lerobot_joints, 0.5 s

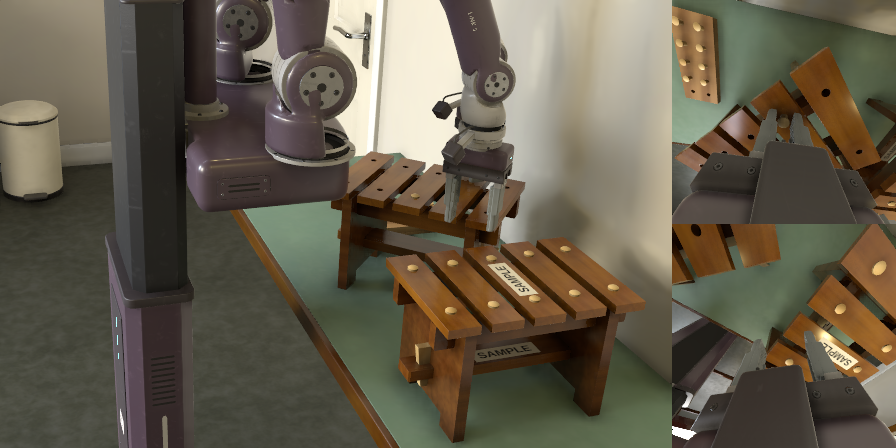R joints 7 -8 59 106 1 22 -54, 321 -220 253, 0 1 -100, 72 -70 0, 56. L joints -22 38 24 86 -1 32 23, 458 32 217, 0 1 -100, 0 -100 -1, 22. Torso joints 839. Base. Camera -352 -1385 842, 33 85 -42, 94 -34 5
{"right_j1.pos": 7.0, "right_j2.pos": -8.0, "right_j3.pos": 58.8, "right_j4.pos": 106.5, "right_j5.pos": 1.0, "right_j6.pos": 22.4, "right_j7.pos": -53.6, "right_grip.pos": 60, "left_j1.pos": -21.9, "left_j2.pos": 37.5, "left_j3.pos": 24.4, "left_j4.pos": 86.2, "left_j5.pos": -1.5, "left_j6.pos": 31.9, "left_j7.pos": 23.1, "left_grip.pos": 24, "t1.pos": 839.0, "forward.pos": 0.0, "left.pos": 0.0, "turn_left.pos": 0.0}

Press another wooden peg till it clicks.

{"right_j1.pos": 7.0, "right_j2.pos": -7.9, "right_j3.pos": 58.8, "right_j4.pos": 106.5, "right_j5.pos": 1.0, "right_j6.pos": 22.4, "right_j7.pos": -53.6, "right_grip.pos": 60, "left_j1.pos": -21.4, "left_j2.pos": 35.7, "left_j3.pos": 23.9, "left_j4.pos": 87.0, "left_j5.pos": -0.2, "left_j6.pos": 33.1, "left_j7.pos": 21.6, "left_grip.pos": 24, "t1.pos": 839.0, "forward.pos": 0.2, "left.pos": -0.1, "turn_left.pos": 0.0}
